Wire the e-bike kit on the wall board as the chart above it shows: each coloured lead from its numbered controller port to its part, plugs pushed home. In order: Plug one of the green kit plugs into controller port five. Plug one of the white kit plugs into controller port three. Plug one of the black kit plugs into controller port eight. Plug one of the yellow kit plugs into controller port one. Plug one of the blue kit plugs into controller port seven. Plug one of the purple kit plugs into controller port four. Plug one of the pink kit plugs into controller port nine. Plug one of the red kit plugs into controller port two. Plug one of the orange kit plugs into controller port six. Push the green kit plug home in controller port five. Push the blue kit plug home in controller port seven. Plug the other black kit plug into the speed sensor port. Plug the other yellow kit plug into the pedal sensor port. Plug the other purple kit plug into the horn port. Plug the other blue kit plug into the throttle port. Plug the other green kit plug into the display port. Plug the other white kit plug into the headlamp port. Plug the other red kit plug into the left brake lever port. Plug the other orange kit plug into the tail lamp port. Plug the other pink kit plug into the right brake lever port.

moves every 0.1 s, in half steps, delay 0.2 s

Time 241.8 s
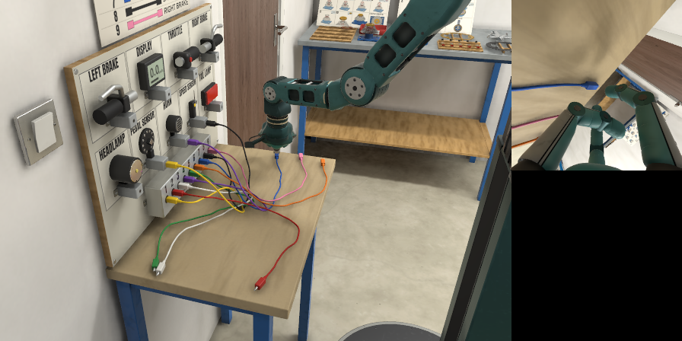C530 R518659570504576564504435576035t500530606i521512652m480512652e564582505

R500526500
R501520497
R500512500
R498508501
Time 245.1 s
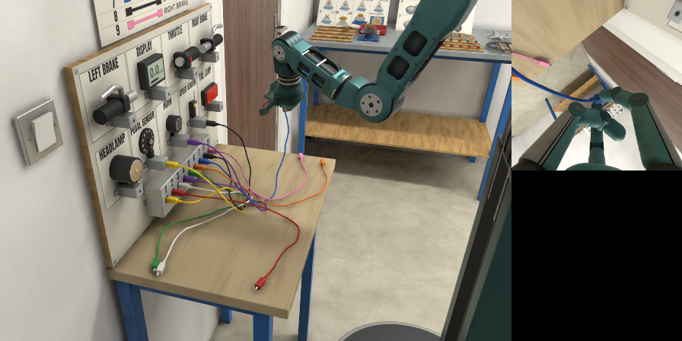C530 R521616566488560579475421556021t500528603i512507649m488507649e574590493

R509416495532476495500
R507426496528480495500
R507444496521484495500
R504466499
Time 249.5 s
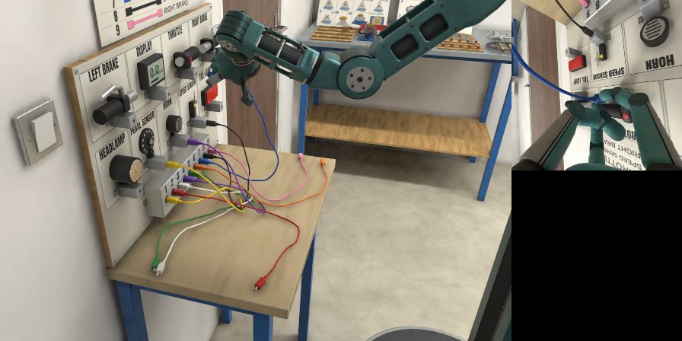C530 R475587531452551571415451479021t500528604i512507649m488507649e550563478

hold
hold
hold
R499496498
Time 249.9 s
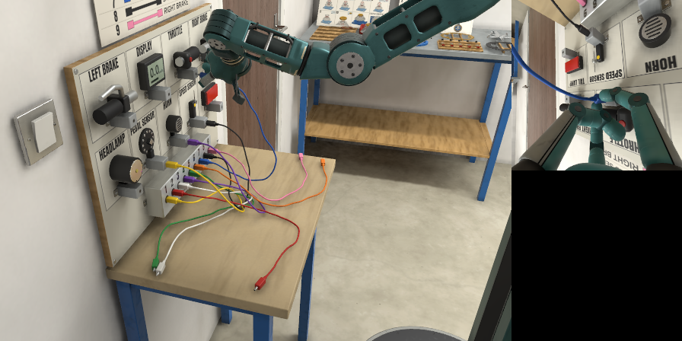C530 R472587532452552571415452478021t500528603i512507649m488507649e549561479

R497492499499502498500
R494492500
R491498503
R489500504
R485500505
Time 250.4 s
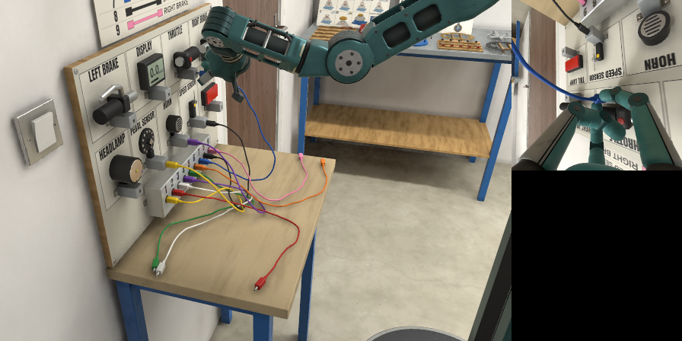C530 R471586532453553571414453479021t500528604i512507649m488507649e547559479

R479500507
R474502511
R470502512
R467504515500498500500
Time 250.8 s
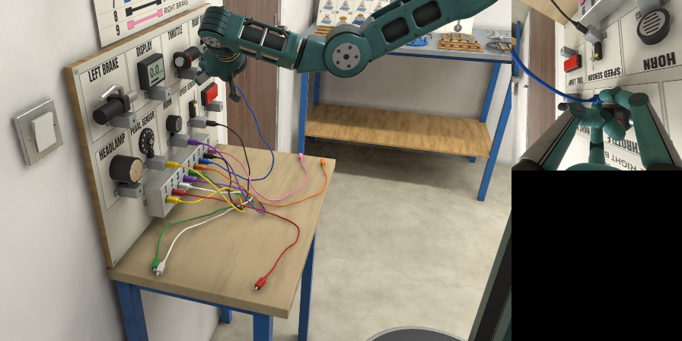C530 R469586533454553571414453479020t500528603i512507648m488507649e545555479

R467504515
Rt500501501
R482504510t500501502
R492504507
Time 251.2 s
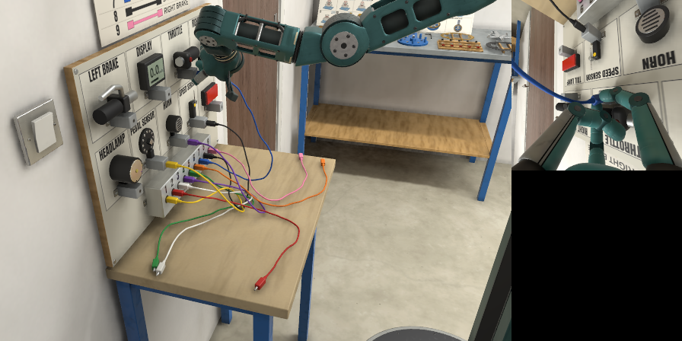C530 R468586533454554571414454479020t500528604i512507648m489507648e543552480

R494502506
hold
hold
R491506510
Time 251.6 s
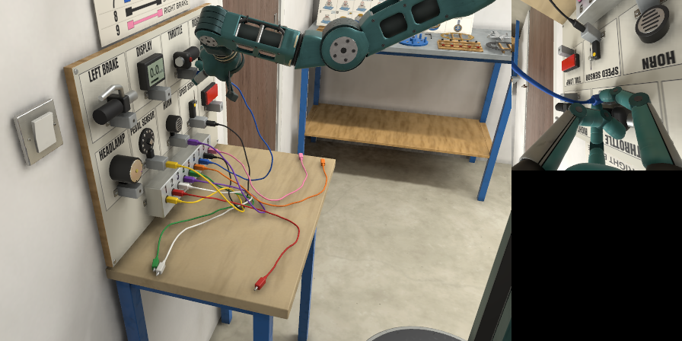C530 R468586533454553571414454479021t500529606i512507648m489507648e544554479

R488508515
R480508517
R472508518
R468508519
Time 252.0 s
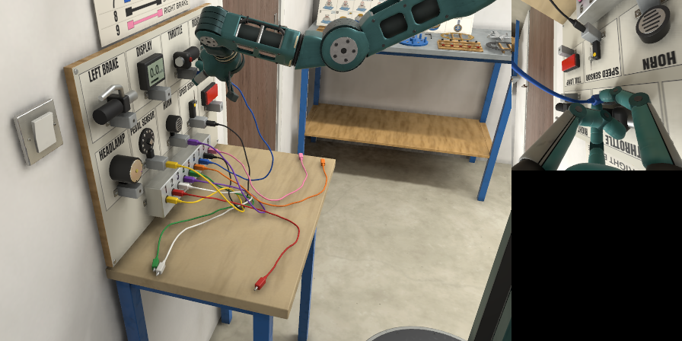C530 R468586533454553571414454479021t500530605i512507648m489507648e544553480

R468506517
R468506517
hold
R477504514t500499498
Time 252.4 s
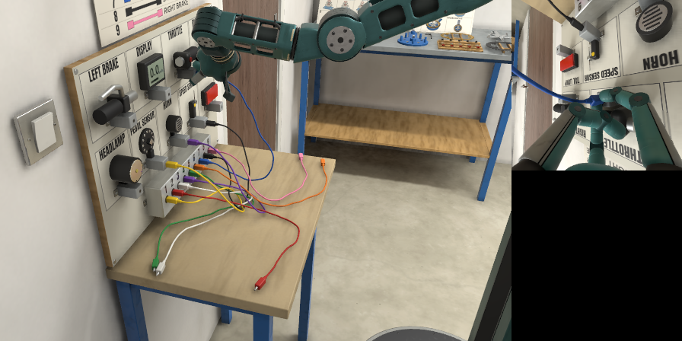C530 R466587534454554571414454479021t500529606i512507648m488507648e541548481

R485504511
R487504511t500499498
R487504511501500502500
hold
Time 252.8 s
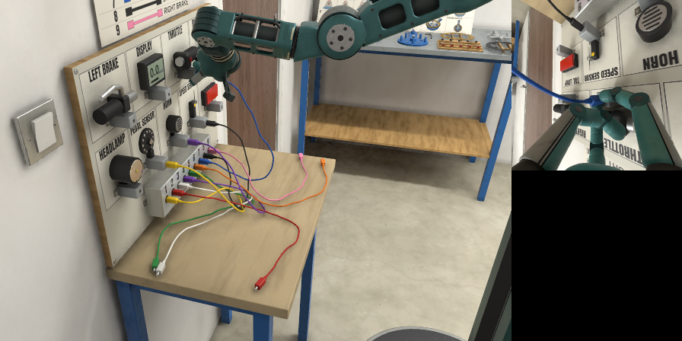C530 R466587534454553571414454479020t500529604i512507648m488507648e542551480

Rt500500501
Ri503502499m497502499
Rt500501502i506504499m494504499
Rt500501502
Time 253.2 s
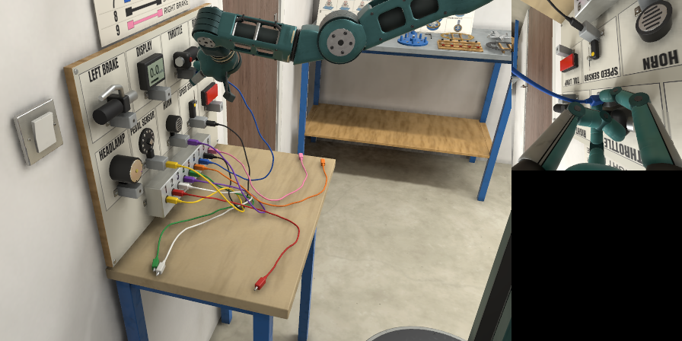C530 R466587534454553571414453479020t500528604i512507648m488507648e542551480

Ri506504498m494504498
Rt500500498i506504498m494504498
Rt500499497i508504500m493504499
Rt500499498i511506504m489506503
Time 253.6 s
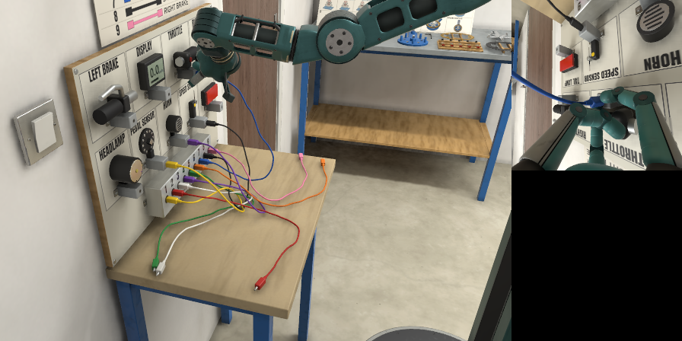C530 R466587535454553571414453479025t500529605i514508642m485508642e542550481

hold
R490498501
hold
hold
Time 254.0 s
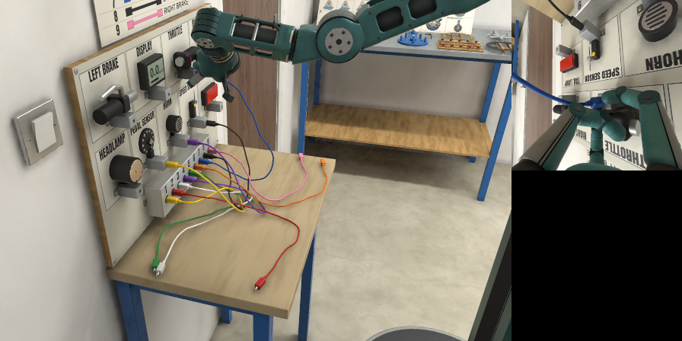C530 R466587535454553571414453479030t500528603i517510642m480511643e542550481

Rt500501502i510506505m500500502
Rt500501503i513508506
R492498501t500501503
R499488485
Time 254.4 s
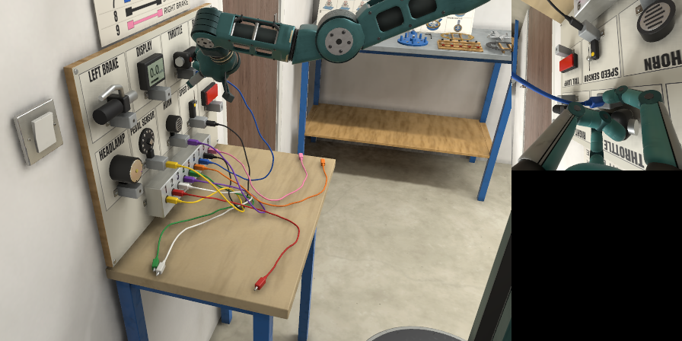C530 R466587535454553571414454479034t500529604i517510641m475514646e542550481

R508480468500498500500i513508505
R520484447497488499500i506504504m501500501
R532492430493478498500i495497503m502499503
R544510424494470500500i494496502m504498502
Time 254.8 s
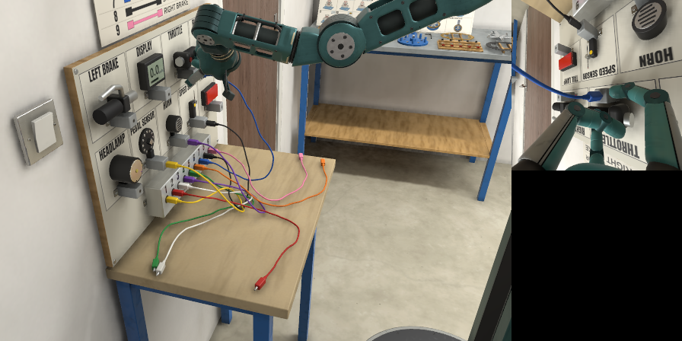C530 R467584531452553570414453477044t500530607i529517647m476514647e545556477

R546526423494466502500i494496502m503498502
R548544423494464500500i495497502m501499503
R543548420491466499500i497498502
R545552420489468497500i499499502
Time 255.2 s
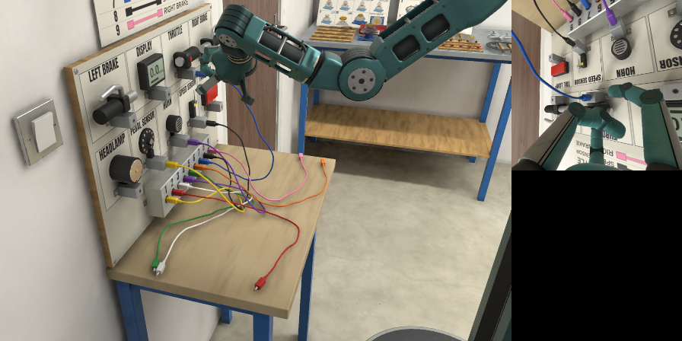C530 R475587515438556555421452461038t500530607i524514650m479512650e559573472

R545550420489468497500
R547550421488470496500
R547548421485470494500
R547550421485472492500
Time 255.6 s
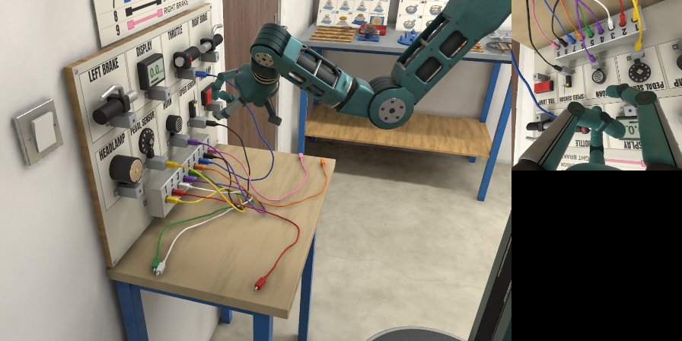C530 R485599495428561533432449447037t500530607i522513652m478513652e573584468

R545550422485472492500
R543552420484474491500
R544550422484474491500
R545550420484474489500
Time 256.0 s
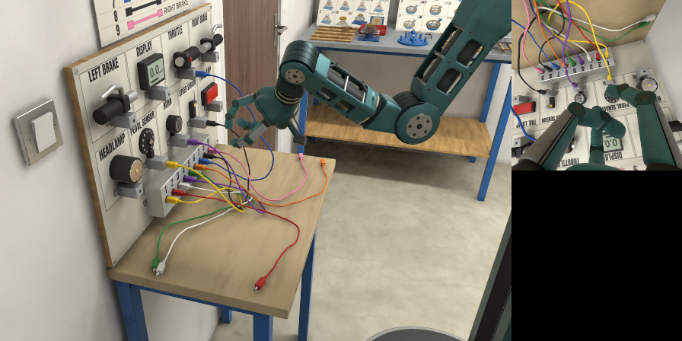C530 R493608480427567514440447440037t500530607i522513652m478513652e585590466

R545550422485474486500
R545550422486476484500
R544552422486476484500
R544552422485476482500
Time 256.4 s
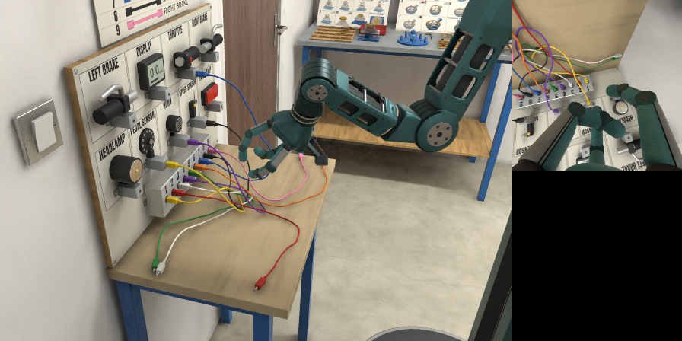C530 R502619463432573494446445436037t500530607i522513652m478513652e592592465

R544552422485476482500
R543550420485476482500
R544550422488476483500
R539542434489478487500
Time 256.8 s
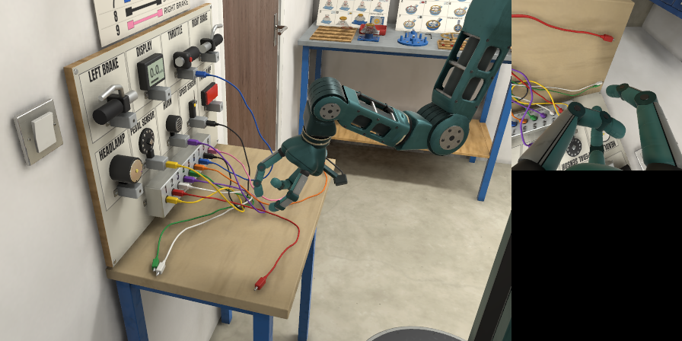C530 R511629447444579476450445433037t500530607i522513652m478513652e596593464

R529534448491482492500
R516518472492490496500
hold
R500500500
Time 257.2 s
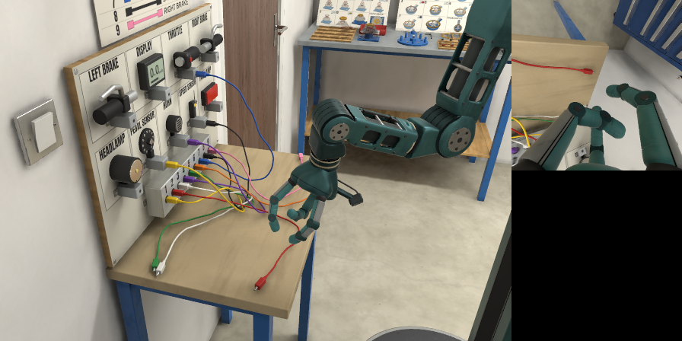C530 R519638433455581464456444430037t500530607i522513652m478513652e598594463

hold
hold
R497498497499496498500
R495498491497490497500
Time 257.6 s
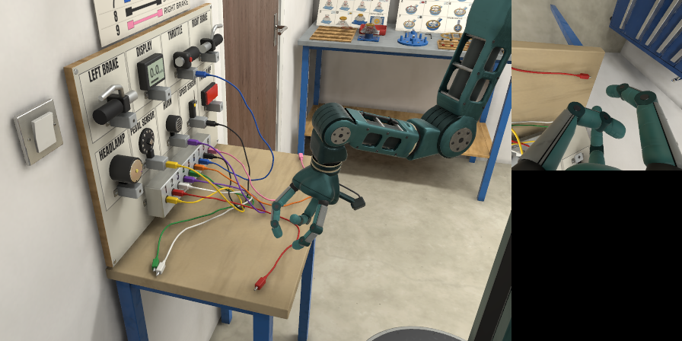C530 R519638433455581462456443430037t500530607i522513652m478513652e598594463

R493498485492484496500
R492498484491482497500
R492498484492484496500
R494498487494486496500
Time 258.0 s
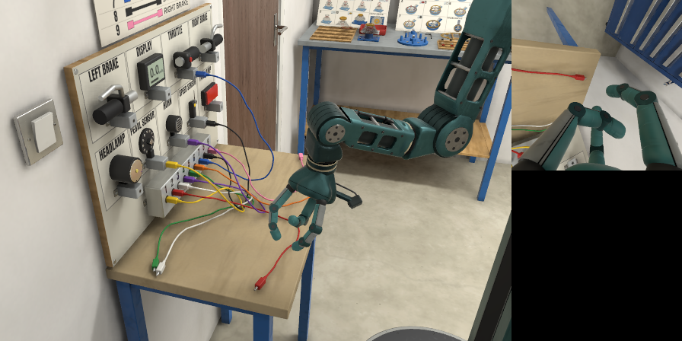C530 R518638430461580455461441429037t500530607i522513652m478513652e595593462

R496500493
hold
hold
hold
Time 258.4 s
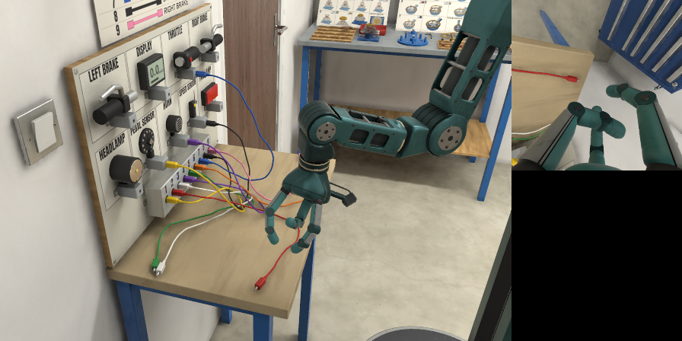C530 R517638428466580451464440428037t500530607i522513652m478513652e593592462

hold
B507500500
B519500500
B534500500
B547500500
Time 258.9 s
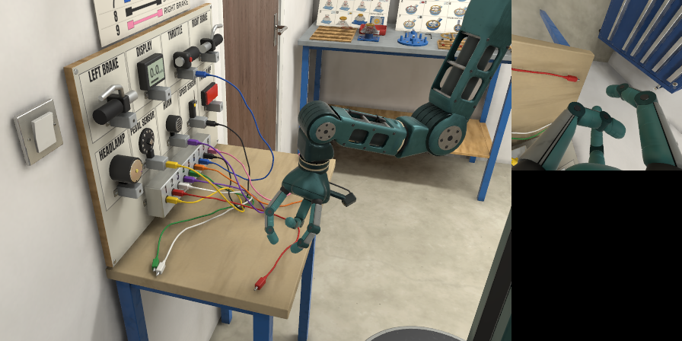C530 R515637429465580451465440428037t500530607i522513652m478513652e590592463

B557500500
B563500500
B565500500
R502498499 B565500501
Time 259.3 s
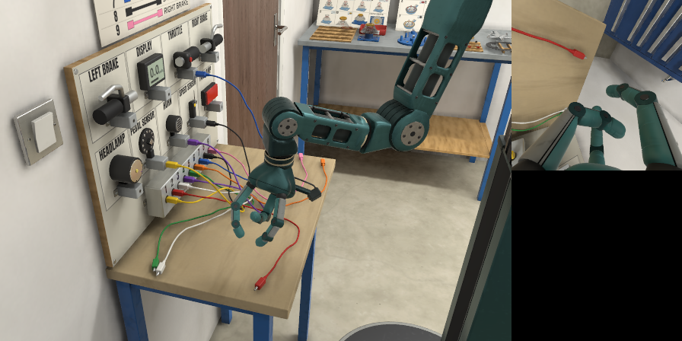C530 R490638437466580451464440428037t500530607i522513652m478513652e569592469

B560500501
B552500500
B542500500
B528500500
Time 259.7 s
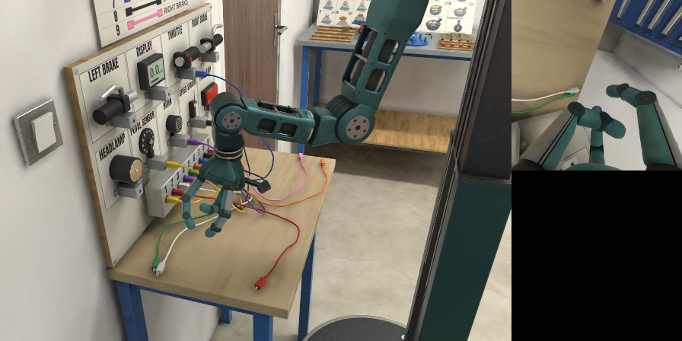C530 R469638443466580451464440428037t500530607i522513652m478513652e546592476

B514500500
hold
hold
hold
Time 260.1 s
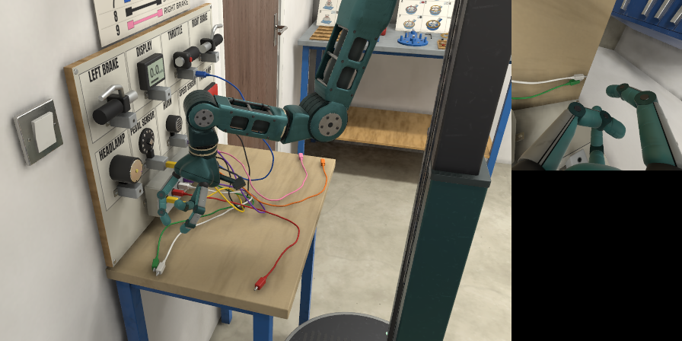C530 R462638445466580451464440428037t500530607i522513652m478513652e538592478

hold
hold
hold
hold
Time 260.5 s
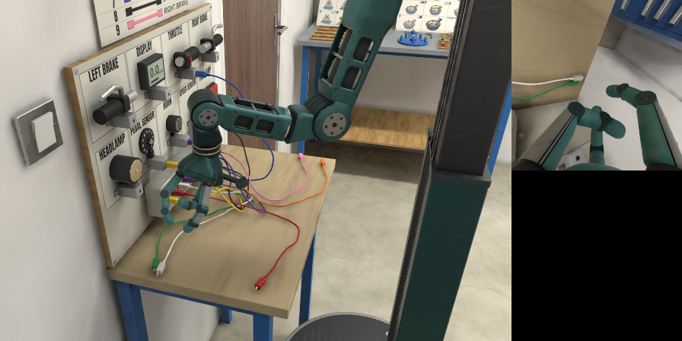C530 R462637445466580451464440428037t500530607i522513652m478513652e538592478

hold
hold
hold
R485518505497496499500
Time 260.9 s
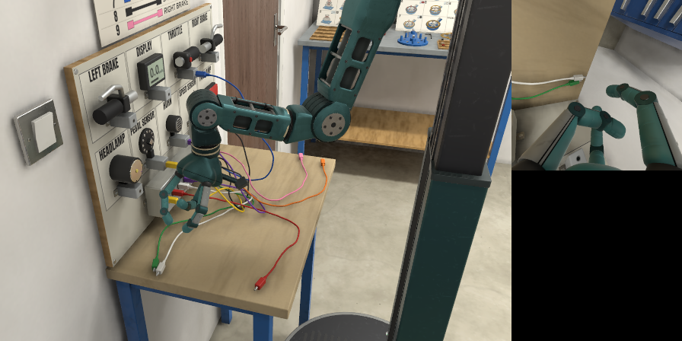C530 R463637445466580451465440428037t500530607i522513652m478513652e538592478

R468536511495492497500
R450554515492486496500
R442564517492484496500
R444562516492486496500
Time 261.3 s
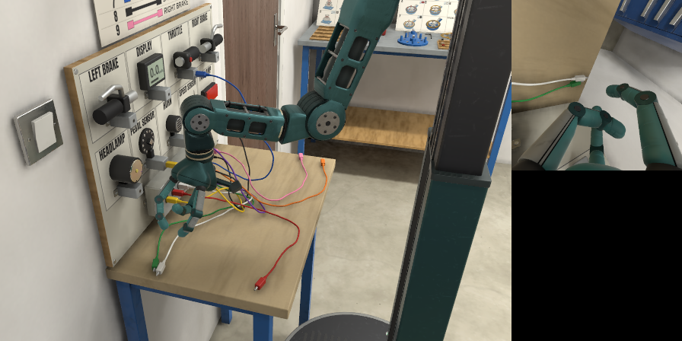C530 R457644446470579446468439428037t500530607i522513652m478513652e533591479

R454550515495488497500
R468536511497492499500
R479524507497494499500
R489512504
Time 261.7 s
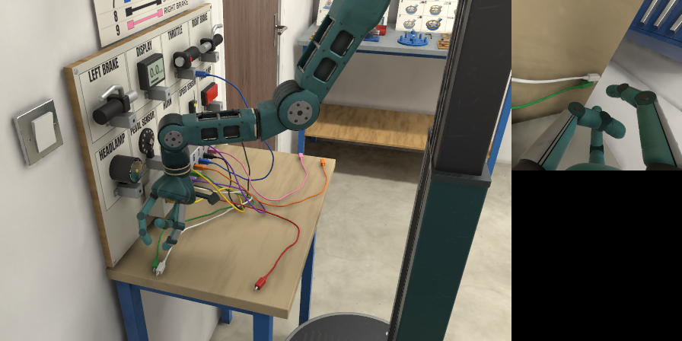C530 R447655449477577440473436428037t500530607i522513652m478513652e520585480

R496504501
hold
hold
R515510506503514501500
